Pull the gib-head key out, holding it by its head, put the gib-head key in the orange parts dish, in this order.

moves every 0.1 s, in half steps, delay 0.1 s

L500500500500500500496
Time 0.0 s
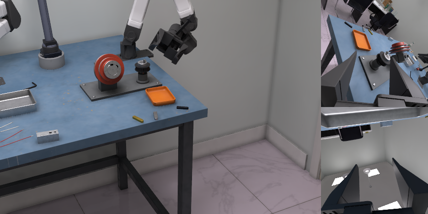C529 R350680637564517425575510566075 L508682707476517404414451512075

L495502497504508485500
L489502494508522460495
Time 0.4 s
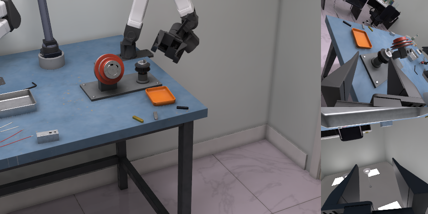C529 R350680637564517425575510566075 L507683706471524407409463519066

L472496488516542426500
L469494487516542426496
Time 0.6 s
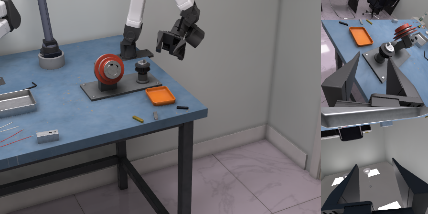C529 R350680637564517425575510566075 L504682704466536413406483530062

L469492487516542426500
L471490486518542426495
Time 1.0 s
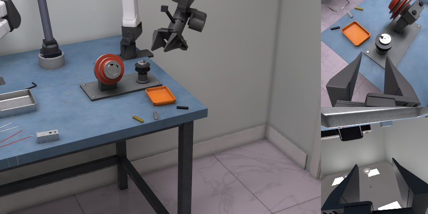C529 R350680637564517425575510566075 L498681702467561428419519555053

L473484484514542427500
L473482486514542427495
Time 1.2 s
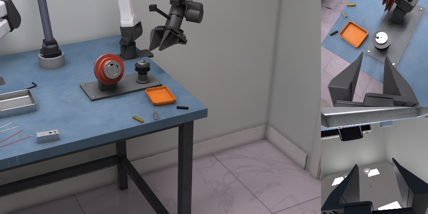C529 R350680637564517425575510566075 L494680700473572436433533566049

L475482486516542426500
L477480484514542427496
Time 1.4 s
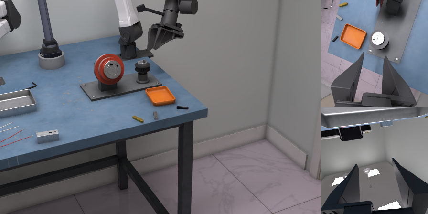C529 R350680637564517425575510566075 L491678698482581444452543577044

L479480481514542427500
L483482481512540427496
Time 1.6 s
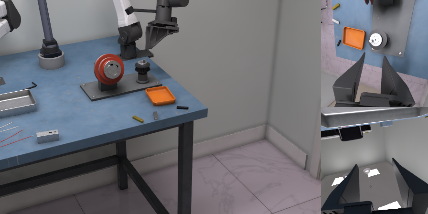C529 R350680637564517425575510566075 L488677697494586450475547584040

L485482480512542427500
L487482480512542427495
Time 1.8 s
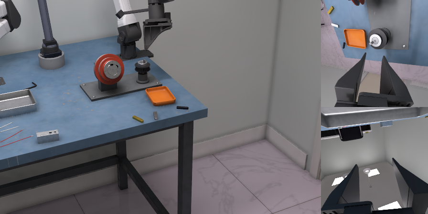C529 R350680637564517425575510566075 L486676695508589455497545589036

L487490482515542429500
L490502487515542433500
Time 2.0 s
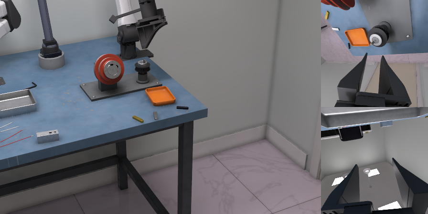C529 R350680637564517425575510566075 L484676694523588458520538590031

L494508489517542432500
L498514488517540432500
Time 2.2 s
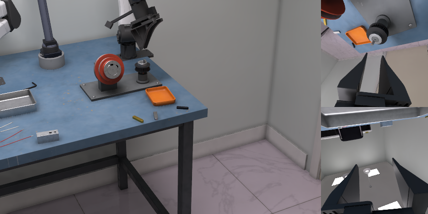C529 R350680637564517425575510566075 L483676692537583459540525588031

L502522489515534445500
L504526489512524462500
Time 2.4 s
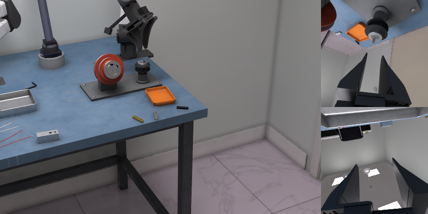C529 R350680637564517425575510566075 L483677691549576457555510583031

L505520491508516476500
L503512495
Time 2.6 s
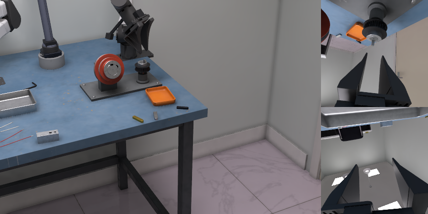C529 R350680637564517425575510566075 L483679690554572456561502579031

hold
hold
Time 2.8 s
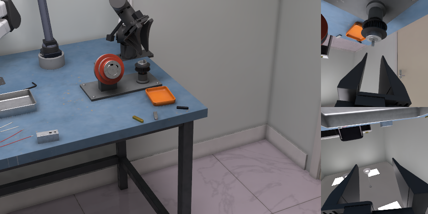C529 R350680637564517425575510566075 L483680690555571456563500578031

L502512498498500500497
L501520494495500505493
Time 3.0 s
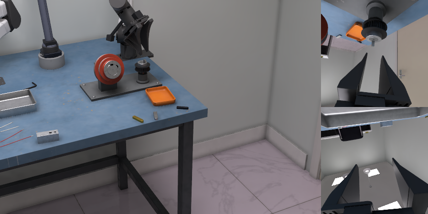C529 R350680637564517425575510566075 L484680690555571456563500578031

L500526490493502507500
L502526489491502508496
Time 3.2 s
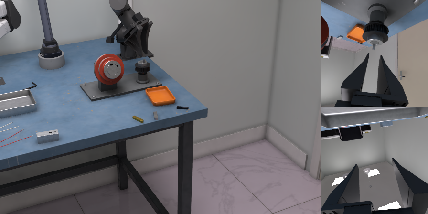C529 R350680637564517425575510566075 L483682689554571455563502578024

L503524491
L503520493
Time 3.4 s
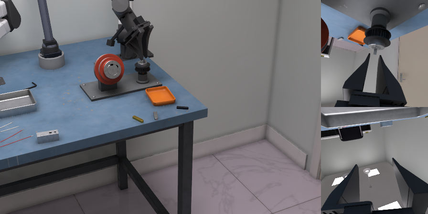C529 R350680637564517425575510566075 L484685688552571453563506578020

L503514495
hold
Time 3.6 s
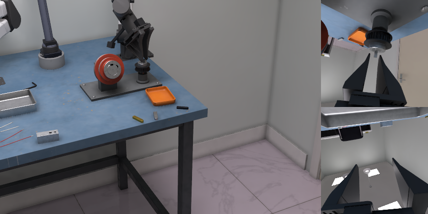C529 R350680637564517425575510566075 L484686688552570452563507578020

L500508500502500502500
L498508500502500502486
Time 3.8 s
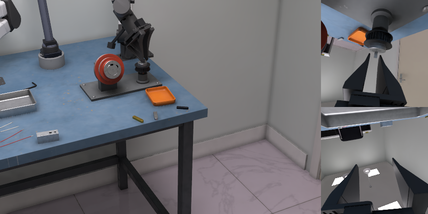C529 R350680637564517425575510566075 L484686687552570452562507578020

hold
L500504502
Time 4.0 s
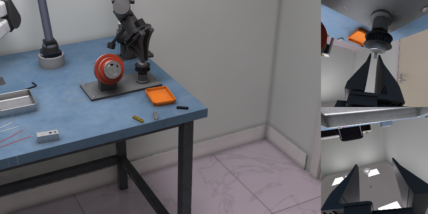C529 R350680637564517425575510566075 L484686688553571452562506578006

hold
hold
L498504498500502502497
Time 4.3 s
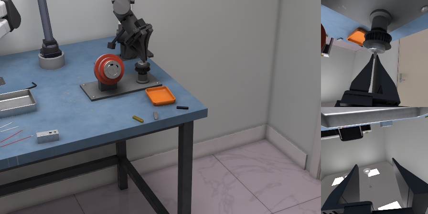C529 R350680637564517425575510566075 L485686688553571453562506578005

hold
hold
L498486498498500502506
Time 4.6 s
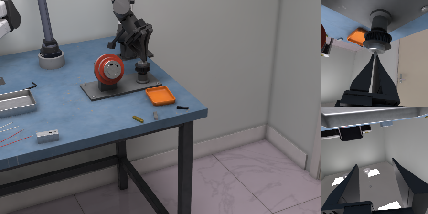C529 R350680637564517425575510566075 L485686688553571453562506578005

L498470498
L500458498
